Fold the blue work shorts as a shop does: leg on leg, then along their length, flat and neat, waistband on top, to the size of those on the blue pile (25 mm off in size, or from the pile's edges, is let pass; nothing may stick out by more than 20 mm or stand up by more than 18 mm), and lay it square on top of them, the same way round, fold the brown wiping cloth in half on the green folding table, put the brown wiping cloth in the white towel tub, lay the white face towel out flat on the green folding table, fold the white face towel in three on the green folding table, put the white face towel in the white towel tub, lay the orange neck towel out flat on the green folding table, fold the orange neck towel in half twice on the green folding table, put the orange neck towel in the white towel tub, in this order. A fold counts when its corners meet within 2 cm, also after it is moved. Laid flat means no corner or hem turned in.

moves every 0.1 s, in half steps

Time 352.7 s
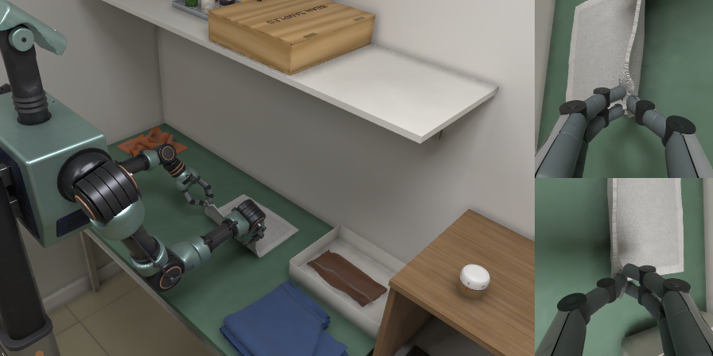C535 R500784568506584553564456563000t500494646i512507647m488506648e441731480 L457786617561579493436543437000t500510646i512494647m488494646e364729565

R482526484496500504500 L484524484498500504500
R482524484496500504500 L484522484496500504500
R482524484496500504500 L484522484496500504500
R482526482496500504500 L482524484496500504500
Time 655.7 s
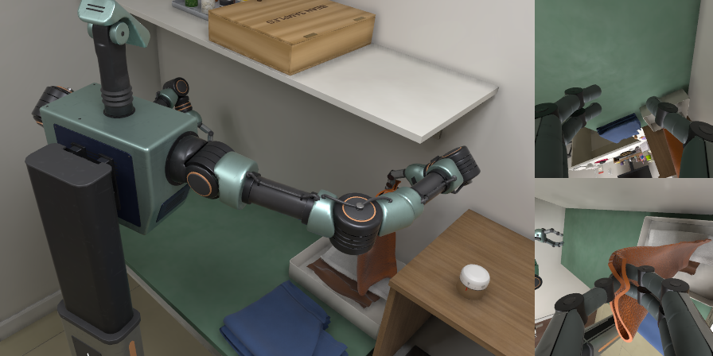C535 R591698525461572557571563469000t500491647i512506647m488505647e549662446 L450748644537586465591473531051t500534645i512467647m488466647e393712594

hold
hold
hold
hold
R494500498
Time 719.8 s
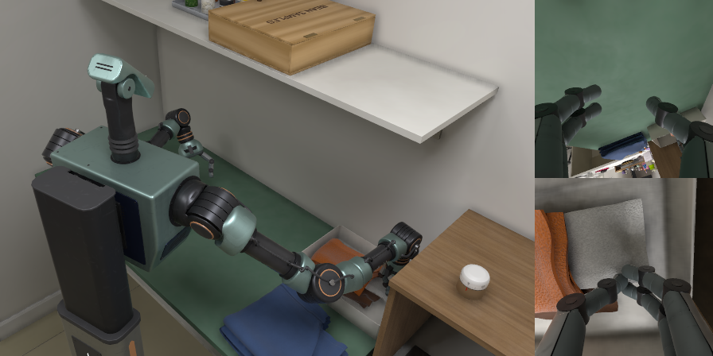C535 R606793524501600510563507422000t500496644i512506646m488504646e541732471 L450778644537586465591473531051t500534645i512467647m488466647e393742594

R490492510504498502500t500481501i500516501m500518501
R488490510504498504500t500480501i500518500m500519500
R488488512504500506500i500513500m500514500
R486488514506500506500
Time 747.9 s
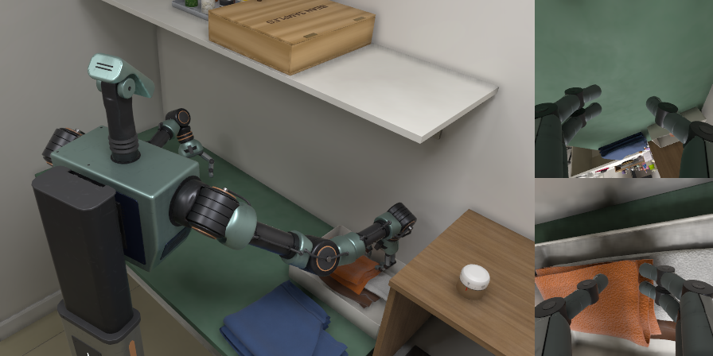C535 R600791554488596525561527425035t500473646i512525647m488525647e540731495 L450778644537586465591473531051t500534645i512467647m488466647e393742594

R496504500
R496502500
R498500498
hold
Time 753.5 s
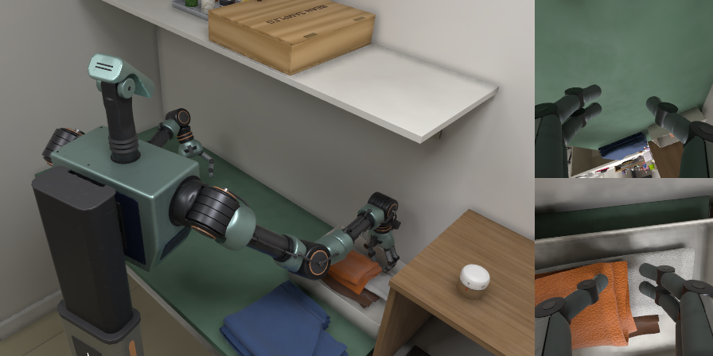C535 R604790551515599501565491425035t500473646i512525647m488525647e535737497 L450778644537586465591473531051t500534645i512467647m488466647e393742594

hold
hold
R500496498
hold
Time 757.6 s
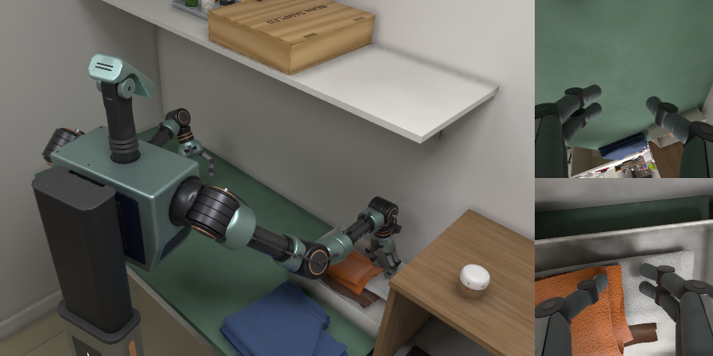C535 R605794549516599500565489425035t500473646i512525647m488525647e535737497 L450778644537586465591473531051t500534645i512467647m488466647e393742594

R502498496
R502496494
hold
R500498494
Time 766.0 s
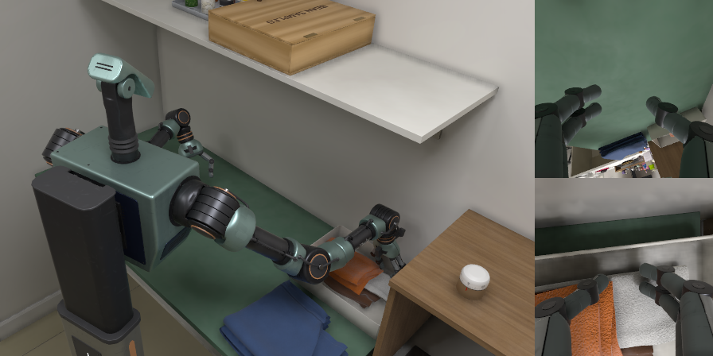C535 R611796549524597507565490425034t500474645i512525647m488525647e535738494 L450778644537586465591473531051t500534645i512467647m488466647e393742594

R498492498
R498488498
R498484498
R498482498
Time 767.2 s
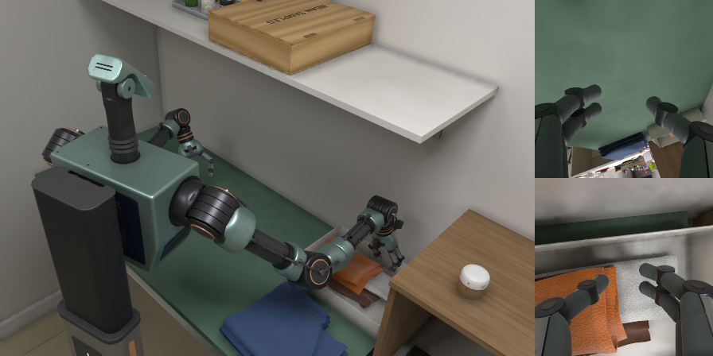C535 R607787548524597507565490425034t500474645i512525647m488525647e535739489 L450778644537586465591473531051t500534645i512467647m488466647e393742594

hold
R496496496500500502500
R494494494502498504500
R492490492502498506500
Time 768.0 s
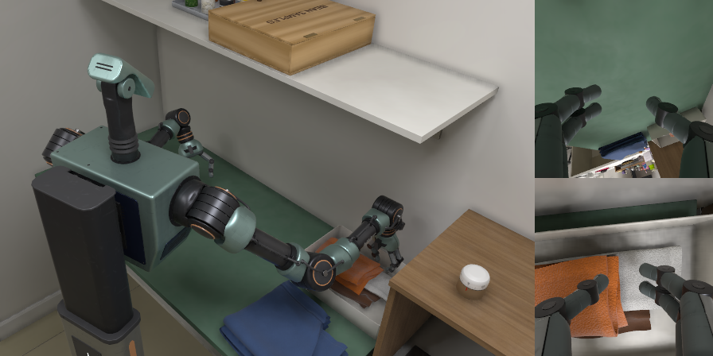C535 R604785546514598511567499426034t500474645i512525647m488525647e538737486 L450778644537586465591473531051t500534645i512467647m488466647e393742594

R484492486504498514500
R484494488504498514500
R484496488504498514500
R484496486506498512500
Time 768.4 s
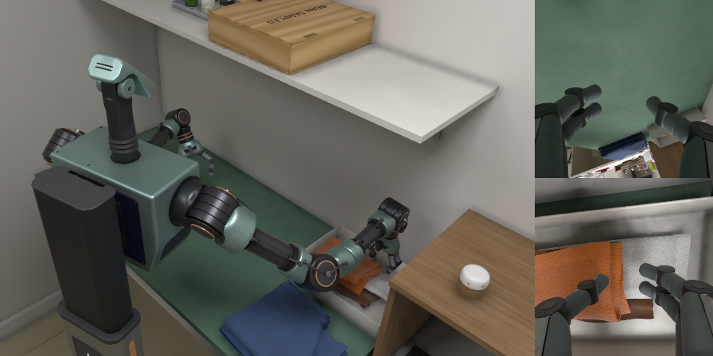C535 R601785543503599514568508427034t500474645i512525647m488525647e539735483 L450778644537586465591473531051t500534645i512467647m488466647e393742594

R484496486506498512500
R484498486506498514500
R482500488506496514500
R480502488506496512500
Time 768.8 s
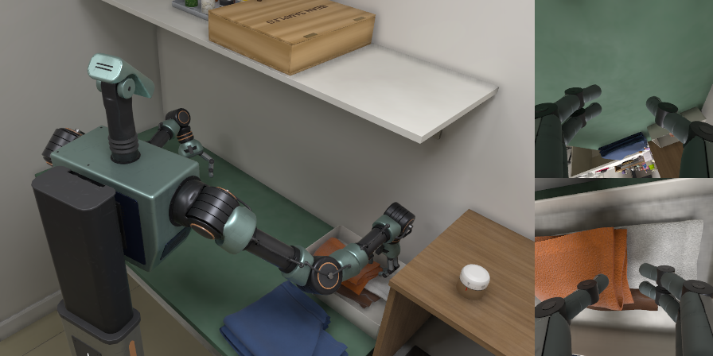C535 R598785541493598518568518429034t500474645i512525647m488525647e540733479 L450778644537586465591473531051t500534645i512467647m488466647e393742594

R480502488506498512500
R480502488506498514500
R480504488506496514500
R482506490504496512500
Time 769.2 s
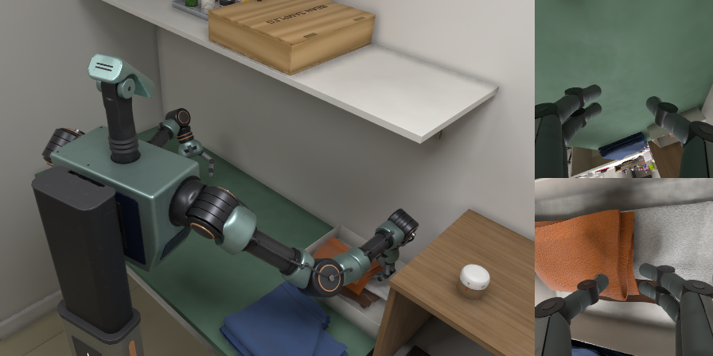C535 R594786538483596522567528432034t500474645i512525647m488525647e541733476 L450778644537586465591473531051t500534645i512467647m488466647e393742594

R484504490504498510500
R488502494504498506500
R490502496502498504500
hold
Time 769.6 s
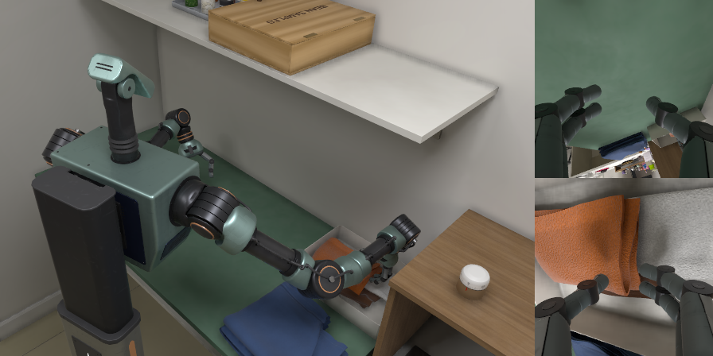C535 R591787537477594524567533433034t500474645i512525647m488525647e541733475 L450778644537586465591473531051t500534645i512467647m488466647e393742594

R496498498
hold
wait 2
R496494500500496498500
R494492500498492494500
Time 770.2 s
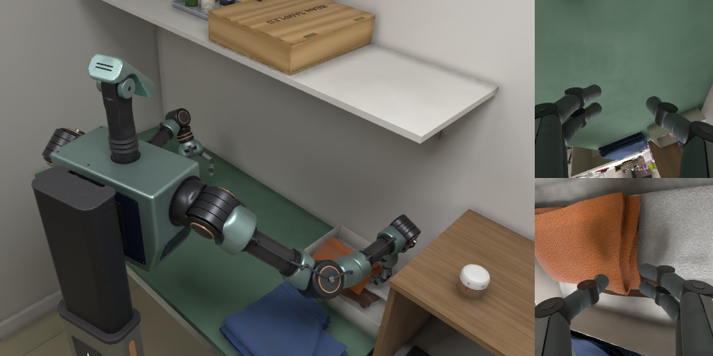C535 R591787537477594524568533434034t500474645i512525647m488525647e541733475 L450778644537586465591473531051t500534645i512467647m488466647e393742594

R492488502494486490500
R490486500492482488500
R488484502490478484500
R488486502490474482500
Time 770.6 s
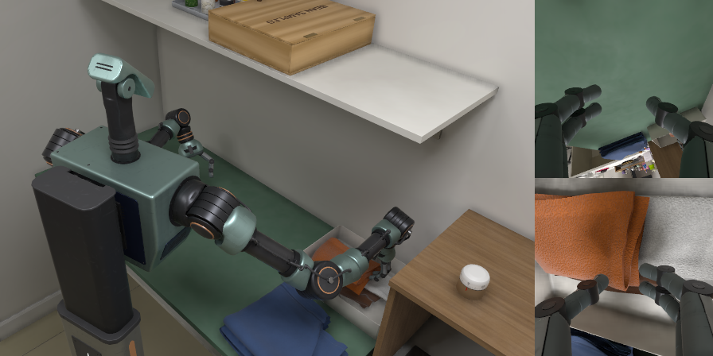C535 R590785537483597516578523442034t500474645i512525647m488525647e540734475 L450778644537586465591473531051t500534645i512467647m488466647e393742594

R488486500490472482500
R488486500490474484500
R486488500488474482500
R486490500488474482500
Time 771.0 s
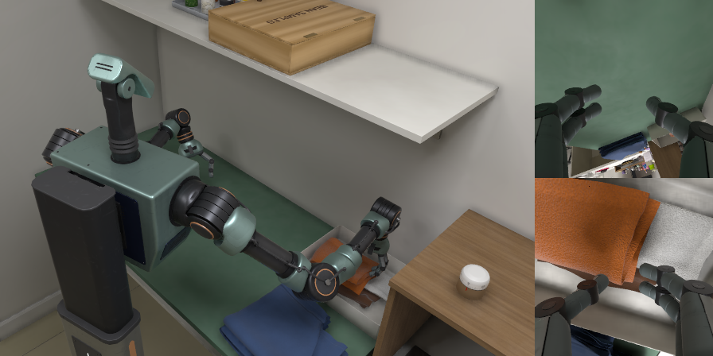C535 R588783537492599507589510456034t500474645i512525647m488525647e538737476 L450778644537586465591473531051t500534645i512467647m488466647e393742594

R488492500490474482500
R488494498492474482500
R488496498496474482500
R488500498500474480500
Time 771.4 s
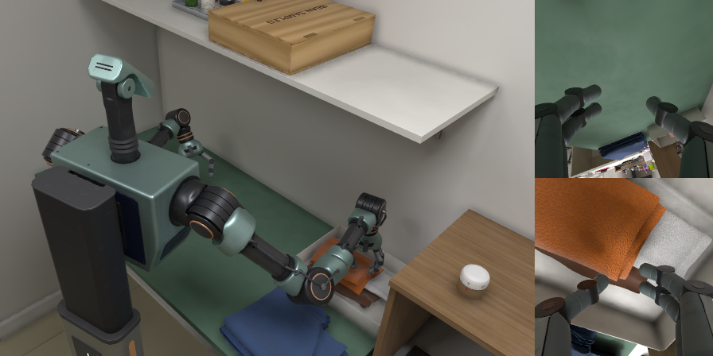C535 R586782537506600500597494475034t500474645i512525647m488525647e535740474 L450778644537586465591473531051t500534645i512467647m488466647e393742594

R488500496500472480500
R488498496500472480500
R488498496500474480500
R488500494502474482500
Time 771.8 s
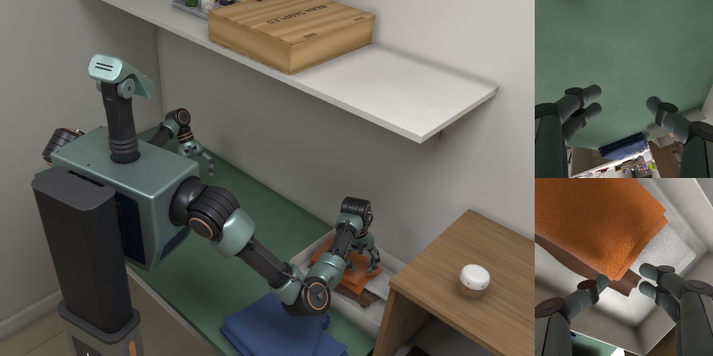C535 R584782537523597503597477498034t500474645i512525647m488525647e532741467 L450778644537586465591473531051t500534645i512467647m488466647e393742594

R488502494502472482500
R488502494500474480500
R488502494500474480500
R490500494502474480500
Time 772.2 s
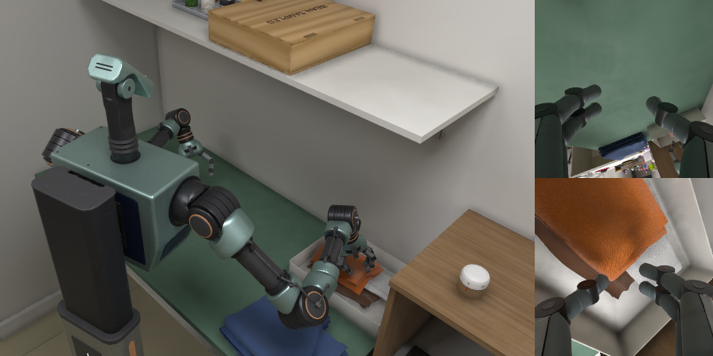C535 R582783536534594509592465515034t500474645i512525647m488525647e530741458 L450778644537586465591473531051t500534645i512467647m488466647e393742594

R490500494502472480500
R488502494502472480500
R490504492506474482500
R490504492508474484500
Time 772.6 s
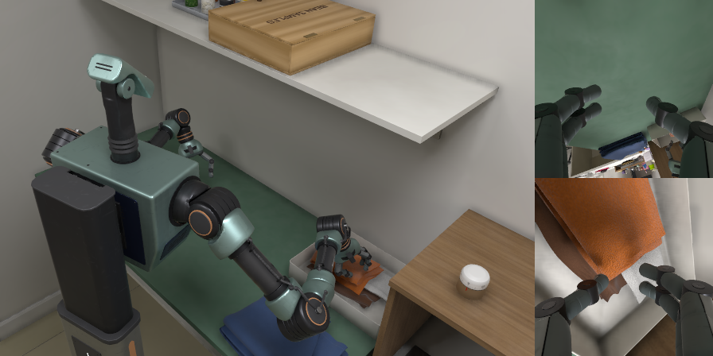C535 R581784535546586520579450534034t500474645i512525647m488525647e530736447 L450778644537586465591473531051t500534645i512467647m488466647e393742594

R488506492510472484500
R488506490512474482500
R490508490512474484500
R490512492510472484500
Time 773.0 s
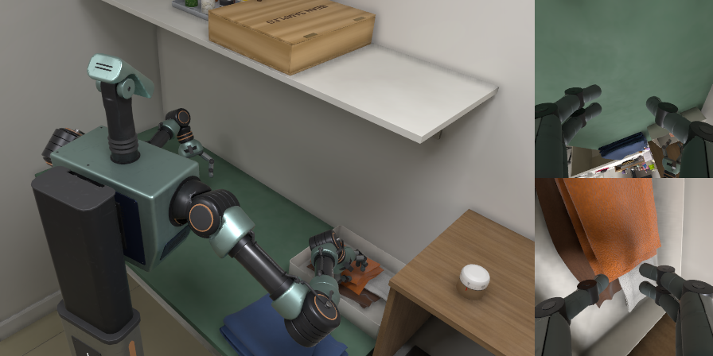C535 R579785534551578537564437544034t500474645i512525647m488525647e533722436 L450778644537586465591473531051t500534645i512467647m488466647e393742594

R492514494510474484500
R494514496510478486500
R498518498508486490500
R500522500506496494500
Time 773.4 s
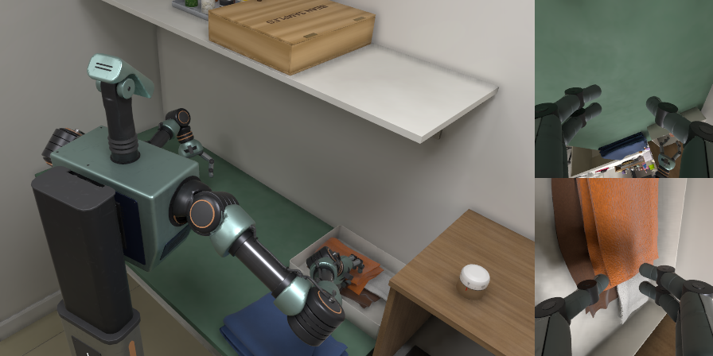C535 R578789534551570550550429549034t500474645i512525647m488525647e533717432 L450778644537586465591473531051t500534645i512467647m488466647e393742594

R500520500504500496500
R498514500
hold
R498500498
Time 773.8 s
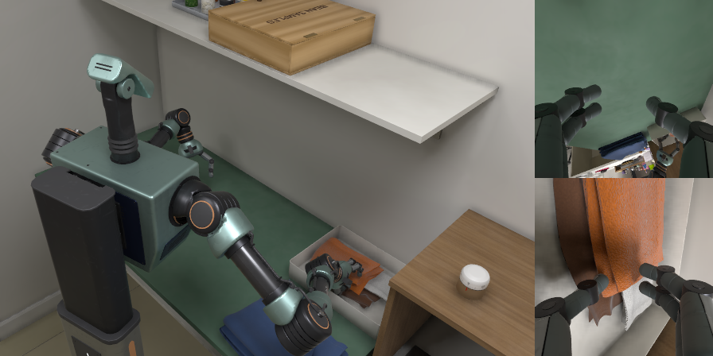C535 R578793534552568551548427548034t500474645i512525647m488525647e528725432 L450778644537586465591473531051t500534645i512467647m488466647e393742594

hold
R498498498
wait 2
R502498504
R504498510
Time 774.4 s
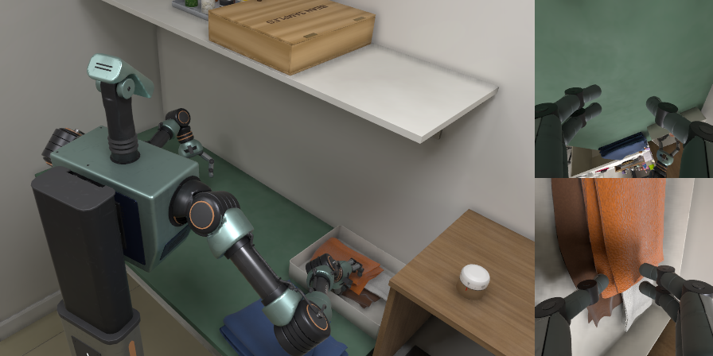C535 R579793534552568551549427548034t500474645i512525647m488525647e527726432 L450778644537586465591473531051t500534645i512467647m488466647e393742594

R504498512
R504498510
R506498508
R506498508
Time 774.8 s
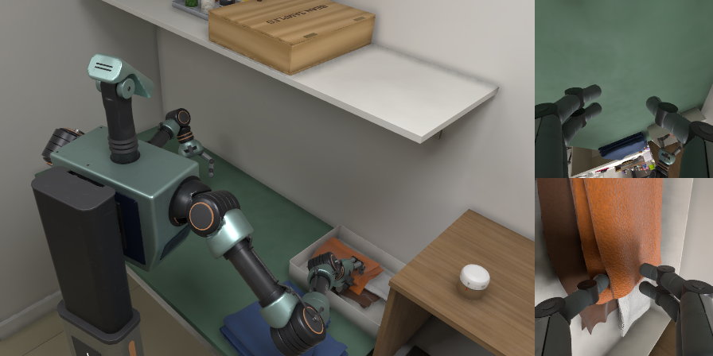C535 R580793537552568551549427548034t500474645i512525647m488525647e525730434 L450778644537586465591473531051t500534645i512467647m488466647e393742594

R506494506
R504492504
R502490504
R502490502
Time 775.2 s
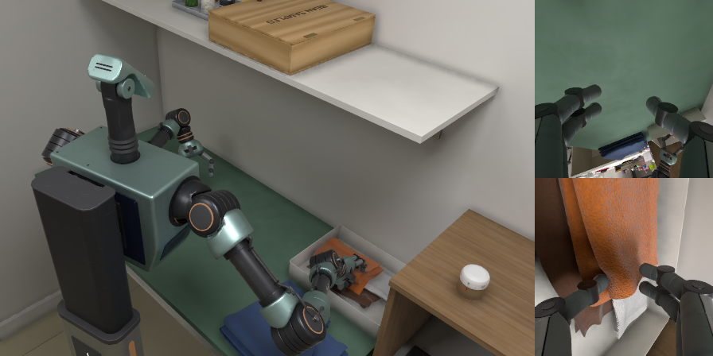C535 R581793538552568551549427548034t500474645i512525647m488525647e525731436 L450778644537586465591473531051t500534645i512467647m488466647e393742594

hold
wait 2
R496496498
R494496496
R492496494
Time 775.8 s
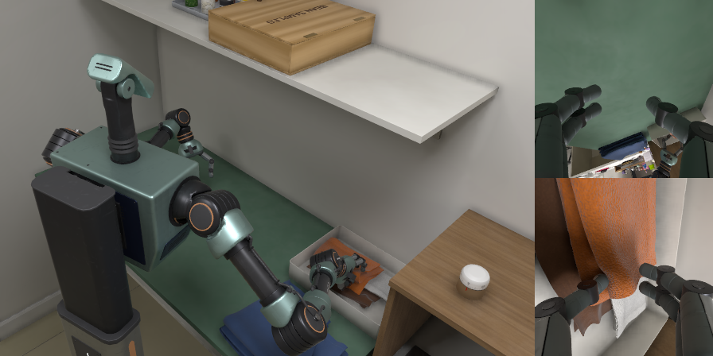C535 R581792538552568551549427548034t500474645i512525647m488525647e526730435 L450778644537586465591473531051t500534645i512467647m488466647e393742594

R492494494498500502500
R494494494496500504500
R496494496
R498494498498500502500
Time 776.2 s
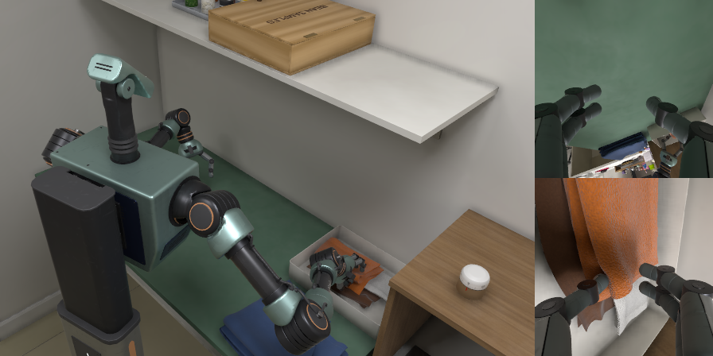C535 R580791537551570550550429549034t500474645i512525647m488525647e528728435 L450778644537586465591473531051t500534645i512467647m488466647e393742594

hold
hold
hold
Rt500508500i500492500m500495500
R496498498t500510500i500490500
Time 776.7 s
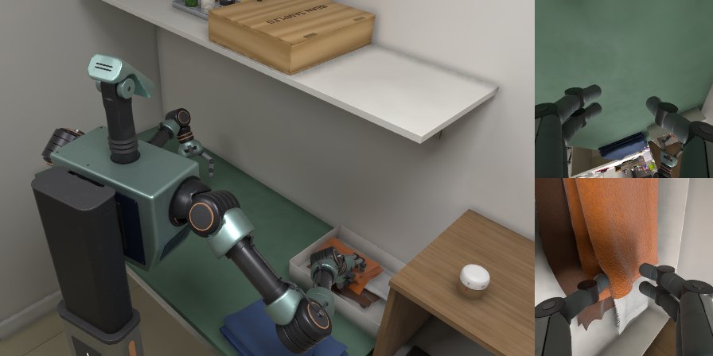C535 R580791537550571550550429550032t500475645i512524647m488524647e528728435 L450778644537586465591473531051t500534645i512467647m488466647e393742594

R496498500t500504500i500495500m500495500
Rt500504500i500495500m500495500
Rm500495500
Rt500501500i500499500m500499500
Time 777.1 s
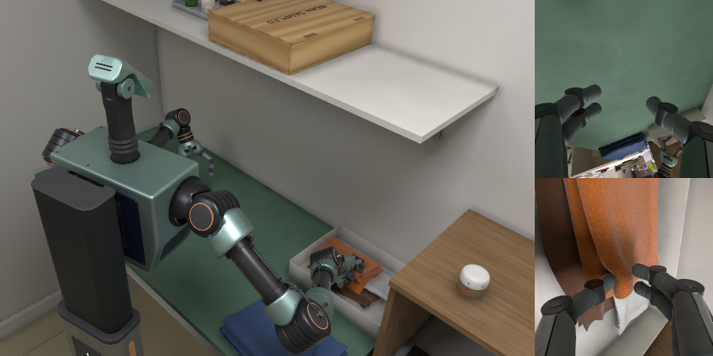C535 R580791537550571550550429550018t500482645i512516647m488518647e528728435 L450778644537586465591473531051t500534645i512467647m488466647e393742594

Rt500504499i500497499m500497499
Rt500507497i500494498m500495498
Rt500509497i500493498m500494498
hold
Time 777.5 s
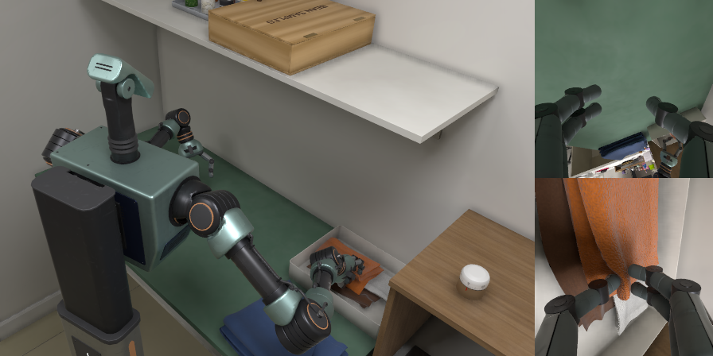C535 R580791537550571550550429550007t500489643i512512645m488514645e528728435 L450778644537586465591473531051t500534645i512467647m488466647e393742594

R498498498m500497499
R496500496t500501500m500499500
R494502494t500499501i500500501
R494502494t500498502i500501501m500501501
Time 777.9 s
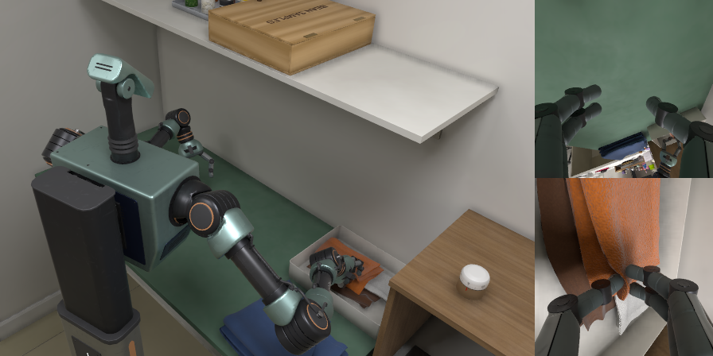C535 R580792537550571550550429550003t500491643i512510645m488512645e528728435 L450778644537586465591473531051t500534645i512467647m488466647e393742594

R494502496t500497502
R494502496m500501501
hold
R496500496
